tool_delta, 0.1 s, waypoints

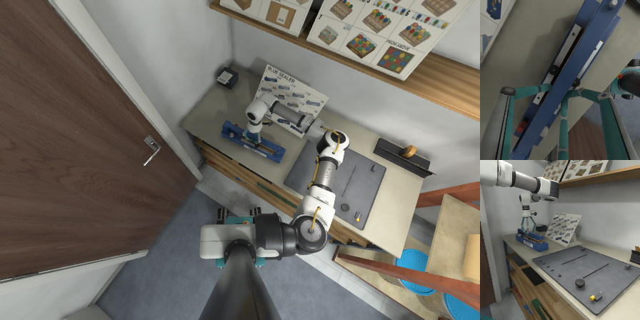R 81 994 523, 3 100 3, -47 5 -88, 26, tips 0 -27 199, 6 14 195, -6 14 195. Base. Camera 1100, 0 93 36, 100 0 0

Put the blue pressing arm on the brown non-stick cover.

R500500500500500500521t500489500i520505503m480505503 B500500500
